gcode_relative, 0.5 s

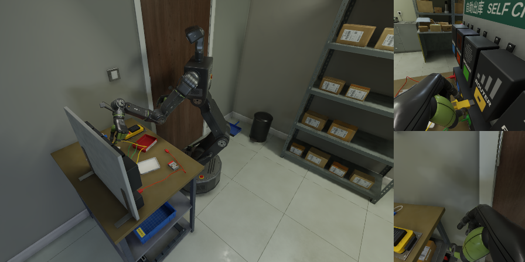R 323 95 121, 38 59 -71, 85 -53 0, 19, tips 15 23 124, 15 71 125, 6 43 74, -10 41 66, -21 39 59. L 362 690 219, 29 55 -78, 88 -48 -1, 4, tips 15 -33 124, 16 -60 125, 7 -45 63, -10 -44 56, -22 -42 50. Base. Camera -226 1385 909, 14 -79 -60, -98 -20 3

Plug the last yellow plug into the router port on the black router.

T1 G91 G1 X0.0 Y0.0 Z0.0 A0.0 B0.0 C0.0 S18.5
T2 G91 G1 X-0.8 Y0.0 Z0.0 A0.0 B0.0 C0.0 S0.0
